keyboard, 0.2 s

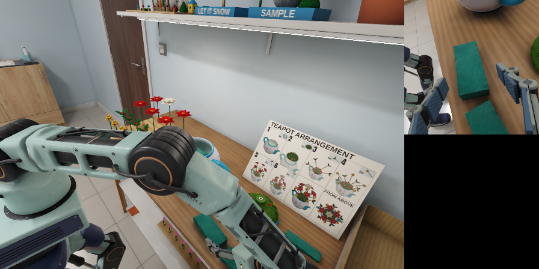R 87 598 344, -43 61 67, 84 -1 54, 86. Base. Camera 666, 2 53 84, 100 -4 0

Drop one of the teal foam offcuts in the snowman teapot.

> a6 f19 w5
